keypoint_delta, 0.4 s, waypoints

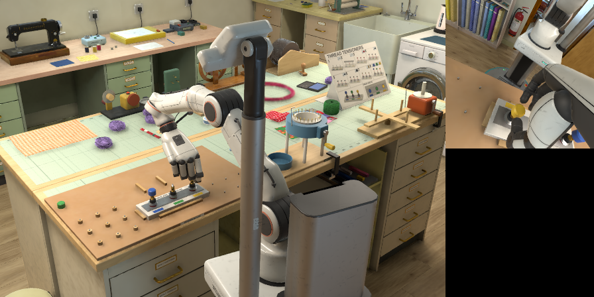R -115 958 1655, 11 99 6, 52 0 -85, 21, tips 24 37 154, 24 96 156, 9 62 105, -14 57 92, -30 56 83. Base. Camera 1042, 0 45 89, 100 0 0

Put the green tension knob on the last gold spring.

R495450499497500499500500501t500500500i500500499m500500501r500500501l500500501 B500500500
